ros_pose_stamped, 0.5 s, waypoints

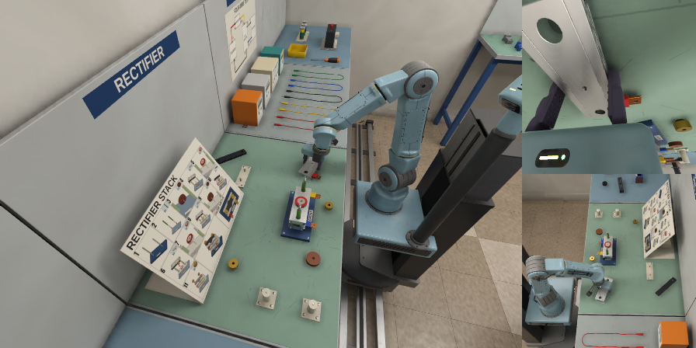R 387 44 895, 0 0 -100, -94 34 0, 56. Base. Camera 412 861 1684, 19 -66 -73, -97 -24 -3
pose: {position: {x: 0.3871, y: 0.0437, z: 0.8955}, orientation: {x: -0.576, y: 0.818, z: 0.000, w: 0.000}}
gripper: {position: 0.0556}
base: {forward: 0.0000, left: 0.0000, turn_left: 0.000}

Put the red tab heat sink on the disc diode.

pose: {position: {x: 0.3871, y: 0.0437, z: 0.9055}, orientation: {x: -0.576, y: 0.818, z: -0.001, w: -0.001}}
gripper: {position: 0.0458}
base: {forward: -0.0001, left: 0.0000, turn_left: 0.000}
